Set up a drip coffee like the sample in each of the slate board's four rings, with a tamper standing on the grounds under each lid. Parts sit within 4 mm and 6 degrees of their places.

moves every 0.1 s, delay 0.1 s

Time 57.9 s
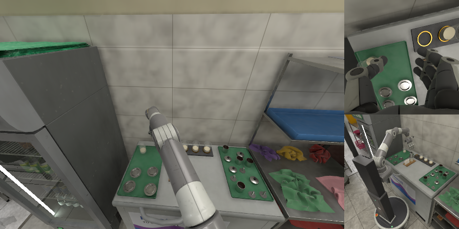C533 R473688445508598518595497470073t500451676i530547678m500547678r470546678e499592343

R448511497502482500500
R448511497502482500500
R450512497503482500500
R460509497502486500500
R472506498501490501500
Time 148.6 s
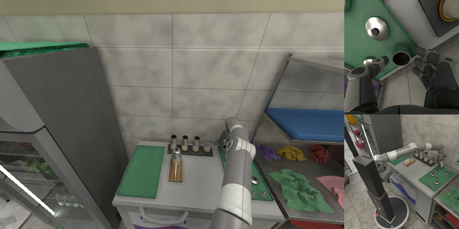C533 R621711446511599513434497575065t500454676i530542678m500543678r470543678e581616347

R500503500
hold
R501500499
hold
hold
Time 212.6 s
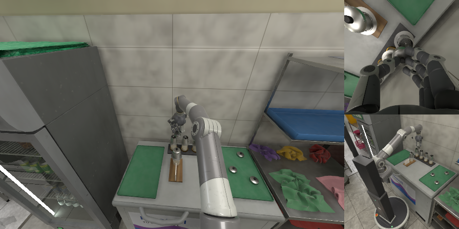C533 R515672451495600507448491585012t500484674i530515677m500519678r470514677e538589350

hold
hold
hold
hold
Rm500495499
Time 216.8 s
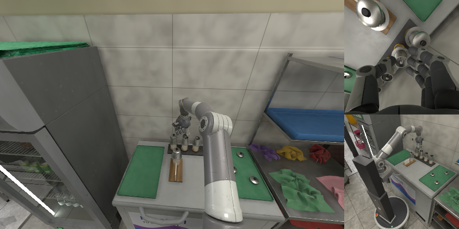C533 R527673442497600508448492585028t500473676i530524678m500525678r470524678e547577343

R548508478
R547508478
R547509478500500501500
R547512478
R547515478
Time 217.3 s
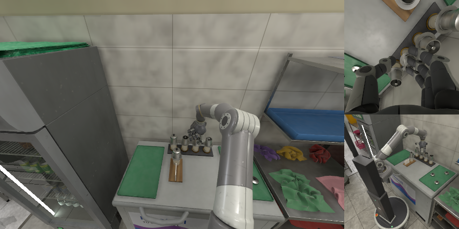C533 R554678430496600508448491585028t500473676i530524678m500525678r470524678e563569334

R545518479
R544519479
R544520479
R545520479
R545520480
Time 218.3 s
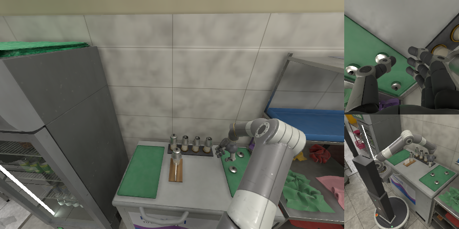C533 R604699407495600508448491585028t500473676i530524678m500525678r470524678e590573322

R536519482
R528514487
R517509492
R507503497
hold
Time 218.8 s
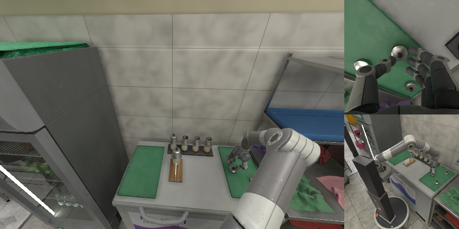C533 R621708399494600508448490585028t500473676i530524678m500525678r470524678e599580319

hold
hold
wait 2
R499500499
hold
R499500500
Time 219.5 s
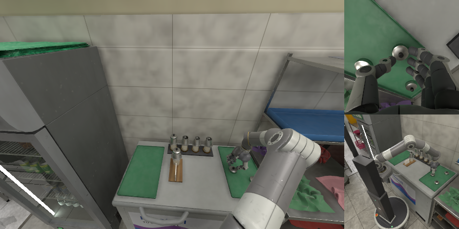C533 R622708398495600508448491585028t500473676i530524678m500525678r470524678e599580319

R499499501
hold
R500501500
R500509500
R501516501
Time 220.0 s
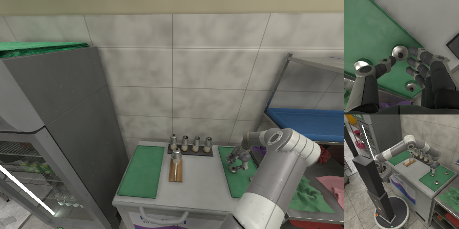C533 R622709399495600508448491585028t500473676i530524678m500525678r470524678e599580319

R501519501
R500517500
R499509499
R499502500
hold
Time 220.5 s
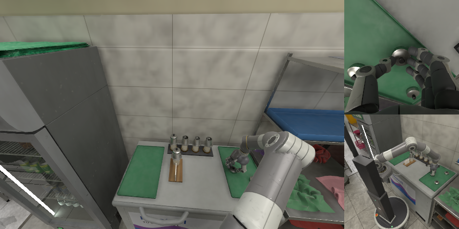C533 R622717399495600508448491585028t500473676i530524678m500525678r470524678e601585321

R500500500
R501500500
hold
R501500499
hold
hold
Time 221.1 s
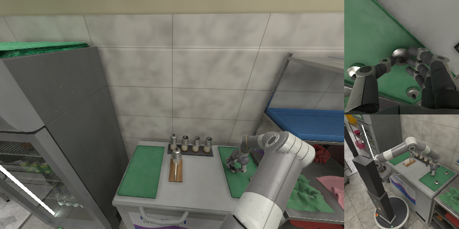C533 R622717399495600508448491585028t500473676i530524678m500525678r470524678e601585321

hold
Rt500508500i500492500m500491500r500492500
Rt500501500i500499500m500499500r500501500
Rt500504499i500498500m500497499r500499500
Rt500505498i500499499m500497498r500499499
Rt500507498i500497499m500496499r500496499
Rt500505499
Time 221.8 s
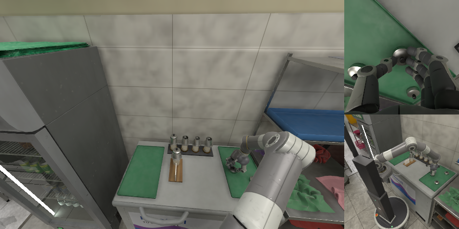C533 R622717399495600508448491585021t500477675i530521678m500521678r470522678e601585321

Rt500504499
Rt500504499i500498500m500497499r500498500
Rm500496499
hold
R500500501t500503499i500499500r500499500
Ri500499500m500496499
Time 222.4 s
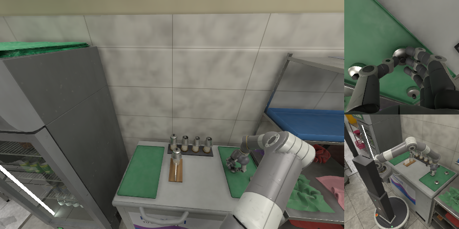C533 R622716399495600508448491585015t500482674i530517677m500520678r470518677e601585321

R499500500t500503499r500499500
R499499500i500499500m500496499
R500497500
R500494500
R500490500t500503500i500499500
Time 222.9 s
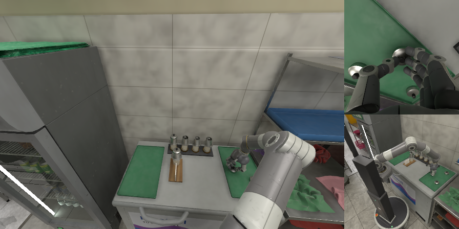C533 R622715399495600508448491585013t500483674i530516677m500519678r470517677e600584321

R500488499
R500490499r500499500
R500495500t500503499i500499500m500496499
Rm500495499r500498500
Rt500503499i500499500
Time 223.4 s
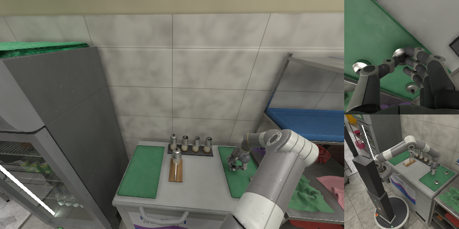C533 R622711399495600508448491585012t500483675i530515677m500519678r470516677e600581320

hold
Rt500504499i500499500
hold
hold
Ri500499500m500494499r500499500
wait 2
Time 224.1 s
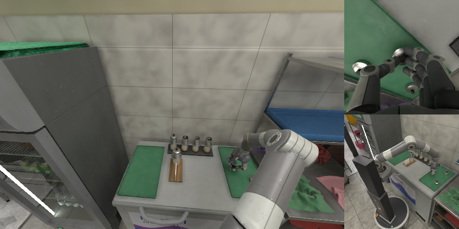C533 R622711399495600508448491585012t500484675i530514677m500519679r470514677e600581320

R495493503t500504499
R489487507
R479481513t500505498i500499500m500494498
R471477518r500499500
R466473522
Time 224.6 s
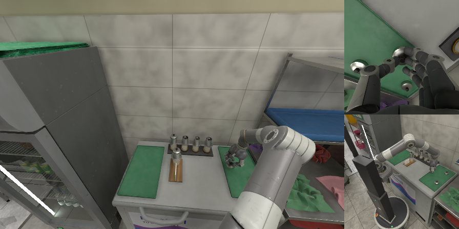C533 R615705403495600508448491585012t500484675i530513677m500518679r470514677e596578321

R464472523
R463472523
R462472524
R462472524
R462473524
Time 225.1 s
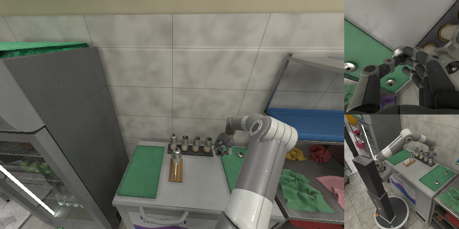C533 R595689416495600508448491585011t500484675i530513677m500519679r470513677e584572325

R461474525e482498510
R460475526
R460477526
R459479526
R457484526
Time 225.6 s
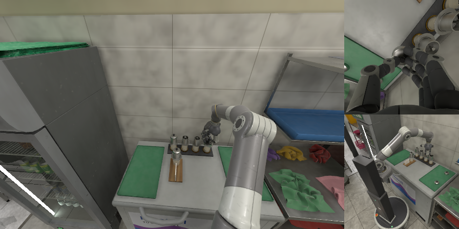C533 R572675430495600508448491585011t500484675i530513677m500519679r470513677e573571331

R457489527
R456495528
R456500528
R459501526
R464501524
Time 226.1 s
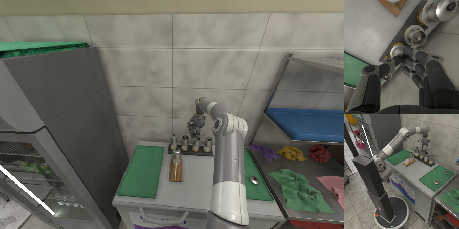C533 R548671444495600507448491585011t500484675i530513677m500519679r470513677e559579342

R473501518
R482501512
R491500505
R498500501
hold
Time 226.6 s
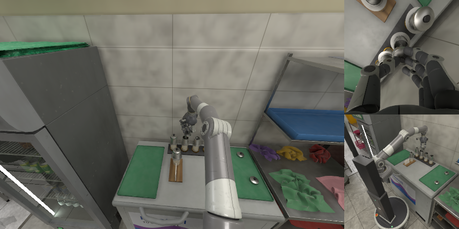C533 R537672451495600507448491585011t500484675i530513677m500519679r470513677e549588349

hold
hold
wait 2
R502499500
hold
hold
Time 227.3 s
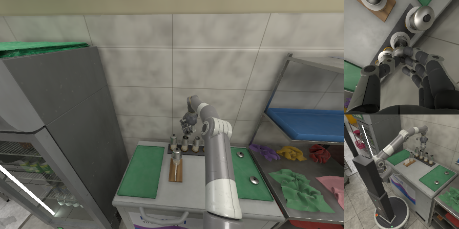C533 R537672451495600508448491585011t500484675i530513677m500519679r470513677e549588349

hold
R492503496
R485507492500500499500t500504499m500493498
R487512493
R493515496
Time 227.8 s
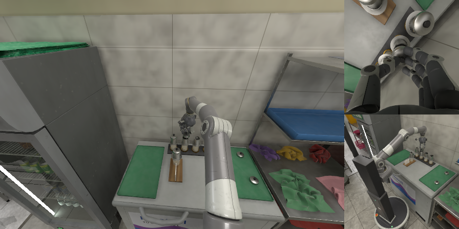C533 R533674449496600508448491585011t500484675i530513677m500518679r470513677e549586348

R498515499
R500512500
hold
R499502499
hold
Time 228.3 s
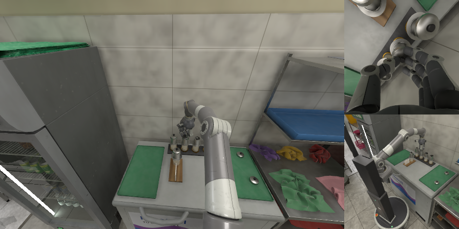C533 R533680449496600508448491585011t500484675i530513677m500519679r470513677e548587349

hold
Rt500503499m500494498
Rt500501500m500498499
Rt500499500i500501500m500501500r500501500
Rt500497500i500503500m500502500r500503500
Rt500496500i500504500m500503500r500504500
Rt500494500i500505500m500504499r500505500
Rt500490501i500508501m500505499r500508501
